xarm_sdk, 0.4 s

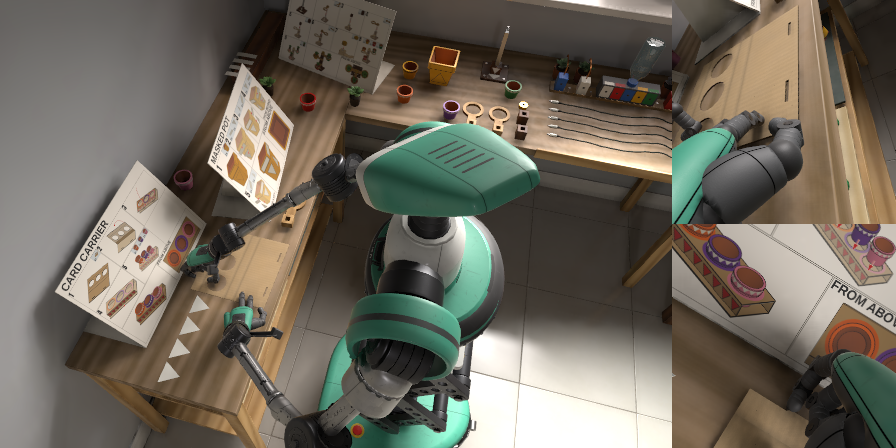R 607 -59 756, 1 20 -98, 100 2 1, 22, tips 19 21 107, 17 71 108, 6 45 63, -10 44 56, -22 42 51. L 422 58 749, 2 -1 -100, -35 94 -1, 45, tips 52 -87 76, 24 -140 101, 0 -153 102, -10 -38 59, -21 -38 55. Base. Camera 45 567 2153, 13 -54 -83, -97 -23 0
right.set_servo_cartesian([606.9, -59.1, 756.4, 179.3, -11.2, 91.2])
right.set_gripper_position(192)
right.move_thumb(19.3, 21.3, 107.0)
right.move_index(16.7, 71.0, 107.9)
right.move_middle(6.5, 44.8, 63.1)
right.move_ring(-9.8, 43.5, 56.2)
right.move_little(-22.3, 42.2, 51.1)
left.set_servo_cartesian([421.6, 58.2, 749.4, -179.3, 0.7, -159.6])
left.set_gripper_position(395)
left.move_thumb(51.7, -86.9, 75.9)
left.move_index(23.9, -139.5, 101.1)
left.move_middle(0.4, -153.4, 101.6)
left.move_ring(-9.9, -37.9, 58.5)
left.move_little(-20.7, -37.8, 54.5)
base.move(0.0, 0.0, 0.0)

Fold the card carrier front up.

right.set_servo_cartesian([605.6, -61.6, 752.1, 179.3, -11.2, 91.2])
right.set_gripper_position(60)
right.move_thumb(16.4, 38.3, 100.8)
right.move_index(19.8, 53.7, 99.7)
right.move_middle(6.4, 44.8, 63.9)
right.move_ring(-9.9, 42.8, 56.9)
right.move_little(-22.0, 42.2, 51.0)
left.set_servo_cartesian([421.9, 58.8, 769.2, -182.7, 0.3, -158.6])
left.set_gripper_position(340)
left.move_thumb(51.8, -86.8, 75.9)
left.move_index(28.0, -137.2, 103.4)
left.move_middle(11.5, -147.2, 107.7)
left.move_ring(-10.1, -37.7, 58.6)
left.move_little(-20.1, -37.2, 54.5)
base.move(0.1, 0.1, 0.0)
